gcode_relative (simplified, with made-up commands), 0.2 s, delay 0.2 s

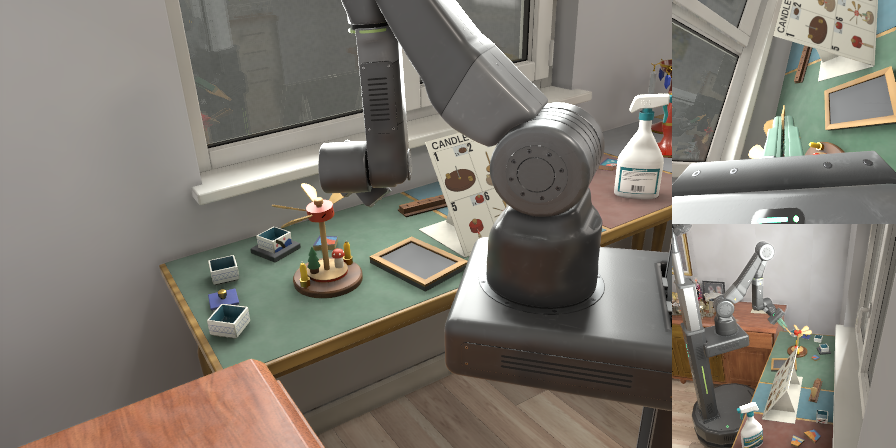R 383 -224 237, 15 -89 -43, -67 23 -70, 2. Base. Camera 30 753 645, 36 -83 -43, -93 -36 -9

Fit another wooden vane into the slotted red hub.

G91 G1 X5.2 Y29.2 Z-15.8 A-4.3 B-1.3 C6.7 S0.0
